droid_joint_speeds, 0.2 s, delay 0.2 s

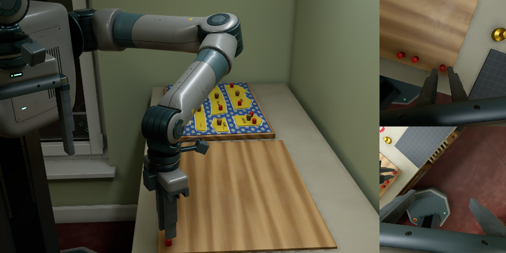R joints 110 60 -80 127 -65 105 -87, 433 -304 330, 0 0 -100, -38 -93 0, 128. L joints 94 8 -109 99 91 -71 149, 531 -53 53, -1 0 -100, 85 -52 -1, 24. Torso joints 647. Base. Camera 982 -707 677, -46 78 -42, 86 50 -2

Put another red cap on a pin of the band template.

[0.00, 0.00, 0.00, 0.00, 0.00, 0.00, 0.00, 0.00, -0.10, -0.02, -0.06, -0.05, -0.10, 0.06, 0.00, 0.81, 0.000, 0.000, 0.000, 0.00]
